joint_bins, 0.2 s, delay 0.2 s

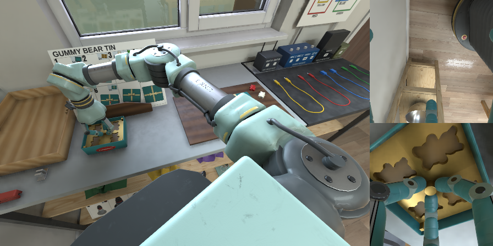R joints 91 7 -99 68 -115 100 -66, 563 -2 46, -3 0 -100, 11 -99 0, 14, tips 0 -16 144, 12 7 144, -13 7 145. L joints 36 117 -33 139 -99 93 -68, 223 431 168, 0 0 -100, 30 -95 0, 142, tips 0 82 147, 71 -41 147, -71 -41 147. Torso joints 355. Base. Head -37 50. Camera 86 -44 525, 51 -39 -77, -61 -80 0

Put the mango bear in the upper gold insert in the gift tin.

130 128 128 128 129 129 127 27 128 128 128 128 128 128 128 128 128 128 128 128 128 128 128 128 255 128 128 128 128 128 128 128 128 128 128 128 128 128 128 128
